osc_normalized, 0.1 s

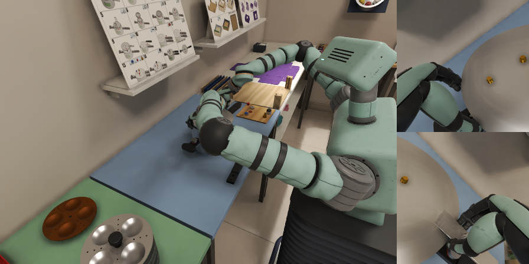R 608 -190 157, 0 1 -100, 100 -8 0, 25, tips 12 20 105, 16 57 105, 3 58 106. L 623 8 145, -1 -25 -97, -100 1 0, 61, tips 8 -3 104, 15 -77 105, 3 -75 105. Base. Camera 180 709 685, 45 -70 -56, -86 -51 -5

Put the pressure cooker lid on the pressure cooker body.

[0.002, -0.001, -0.009, -0.006, 0.007, -0.008, 0.76, 0.000, 0.000, 0.000, 0.000, 0.000, 0.000, 0.000, 0.000, 0.000, -0.002, -0.002, 0.001, 0.049, 0.004, -0.002, -0.44, 0.000, 0.000, 0.000, 0.000, 0.000, 0.000, 0.000, 0.000, 0.000, 0.000, 0.000, 0.000]
